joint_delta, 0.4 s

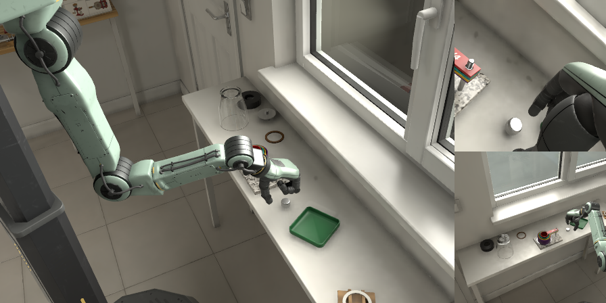R joints 43 0 107 17 -74 -28, 475 -268 67, 0 1 -100, 97 -26 0, 34, tips 19 19 148, 19 93 150, 8 52 89, -13 49 79. Torso joints 729. Base. Camera -228 -990 1064, 46 62 -63, 74 -66 -11

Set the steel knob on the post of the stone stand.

R485507464492536503492t500505500i501494500m500500500r500500499 B500500500
